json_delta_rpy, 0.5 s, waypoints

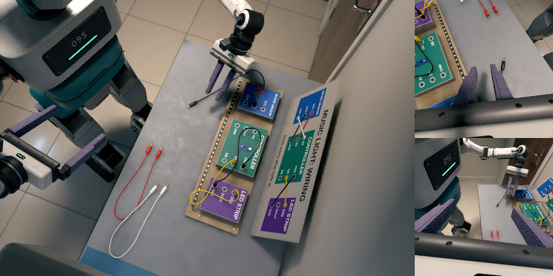R 315 -169 357, -15 86 -49, 99 15 -4, 128. L 432 214 104, -1 -59 -81, -100 -2 3, 30. Camera 732 -214 1071, -21 28 -94, 78 63 2

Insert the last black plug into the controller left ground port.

{"right": {"position": {"x": -0.1, "y": 0.1, "z": 0.0}}, "left": {"position": {"x": -56.1, "y": -24.7, "z": -54.5}, "rotation": {"roll": -8.2, "pitch": -1.2, "yaw": -18.2}}}
